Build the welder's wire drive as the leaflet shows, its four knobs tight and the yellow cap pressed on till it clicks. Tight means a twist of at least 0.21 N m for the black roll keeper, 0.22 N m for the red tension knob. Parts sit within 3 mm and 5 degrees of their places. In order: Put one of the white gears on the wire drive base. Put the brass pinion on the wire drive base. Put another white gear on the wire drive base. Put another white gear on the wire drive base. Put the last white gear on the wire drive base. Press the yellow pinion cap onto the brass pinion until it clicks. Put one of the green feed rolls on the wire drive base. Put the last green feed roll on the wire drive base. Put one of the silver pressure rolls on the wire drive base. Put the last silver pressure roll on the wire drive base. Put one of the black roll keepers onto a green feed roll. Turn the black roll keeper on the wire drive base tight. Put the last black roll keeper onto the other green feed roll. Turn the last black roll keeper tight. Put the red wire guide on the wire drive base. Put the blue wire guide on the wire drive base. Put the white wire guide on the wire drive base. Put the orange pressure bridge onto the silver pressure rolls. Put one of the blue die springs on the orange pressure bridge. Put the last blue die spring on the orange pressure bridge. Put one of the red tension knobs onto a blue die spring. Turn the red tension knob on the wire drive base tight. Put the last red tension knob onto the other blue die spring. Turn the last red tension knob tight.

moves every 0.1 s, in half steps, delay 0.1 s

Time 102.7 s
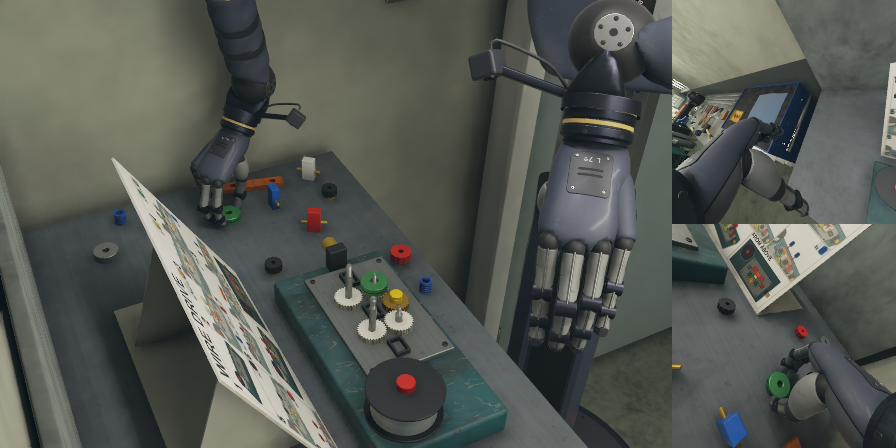C538 R456714525499600501444500417033t515523625i523571625m506570625r490540558l479540553e464592522 L550628385500600500526500597096t515512623i521394624m504394625r487393622l472396602e635574389

hold
Rr499501499l500501499
Re497506488
R503486501
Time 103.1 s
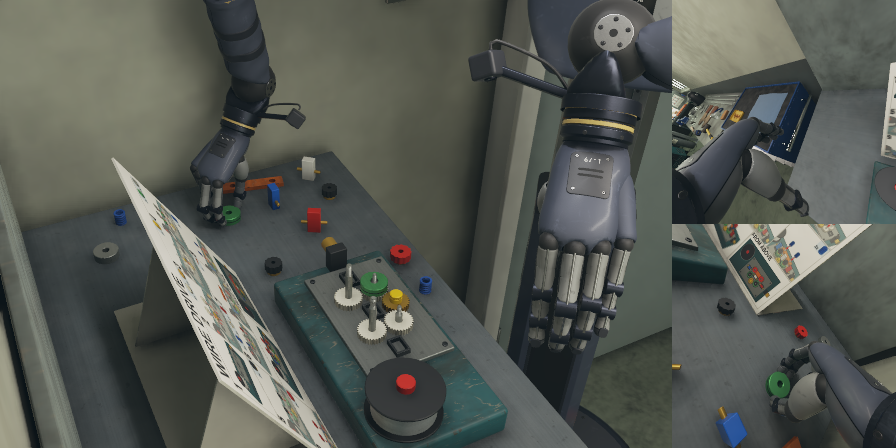C538 R456714525499600501444500417033t515523624i523571625m506570625r490541557l478541551e463592521 L550628385500600500526500597096t515512623i521394624m504394625r487393622l472396602e635574389

R501466497r500502499
R506448498500496500500
R516436485500490500500
R531434470500480500500t500515497i499492499m500492498
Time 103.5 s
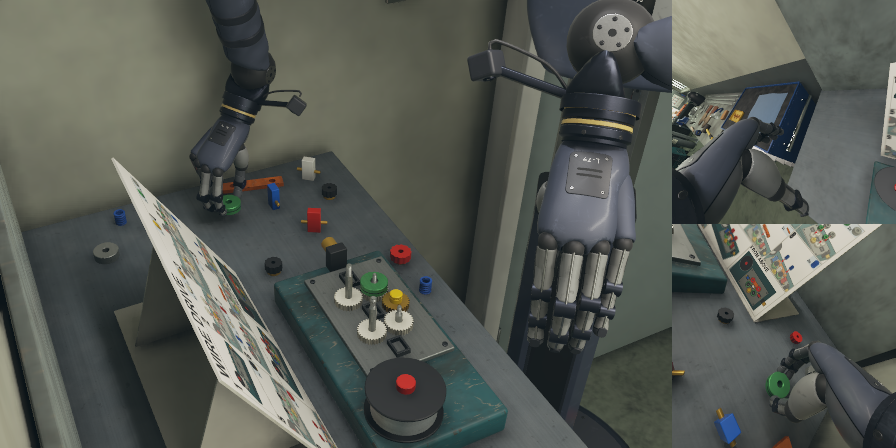C538 R456708525499600500445500417033t515523624i523571626m506570625r490543556l478542551e463586521 L550628385500600500526500597096t515512623i521394624m504394625r487393622l472396602e635574389

R547440456500470500500t500517496i499491498
R557452449499464498500t500518496m500491497
R561462448499462498500
R562470450499462498500t501518496
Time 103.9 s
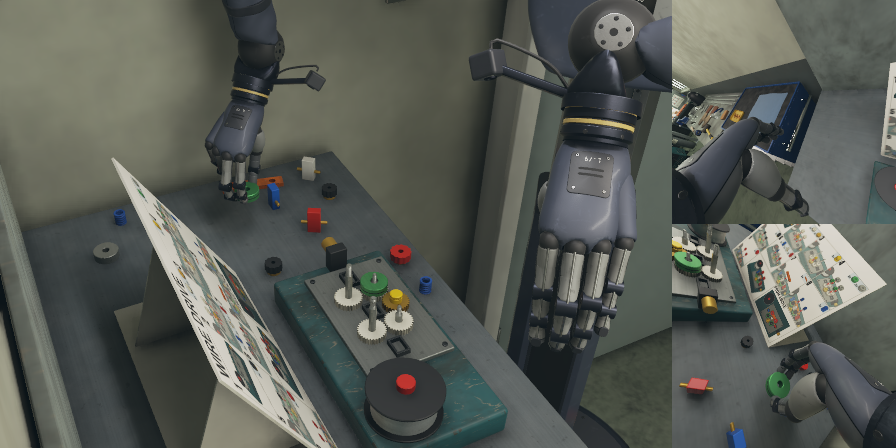C538 R465695517499600501462500407032t514523624i523571626m506570626r490543556l478542551e464571525 L550628385500600500526500597096t515512623i521394624m504394625r487393622l472396602e635574389

R560474451499462498500
R559478453500462500500
R561480452500462500500
R561482452499460498500
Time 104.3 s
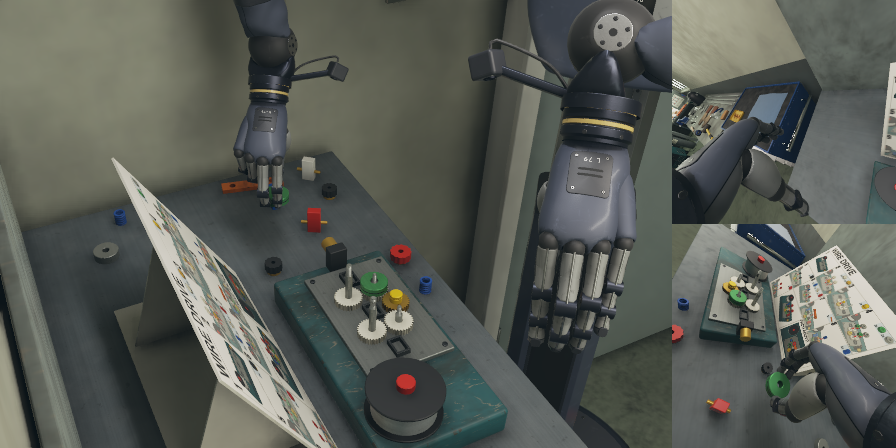C538 R480689505499600501493501400032t514523625i523571625m506569625r490543556l478542551e465564526 L550628385500600500526500597096t515512623i521394624m504394625r487393622l472396602e635574389

R557484454499460498500
R557486454499462498500
R556488452499464498500
R554488451500462500500
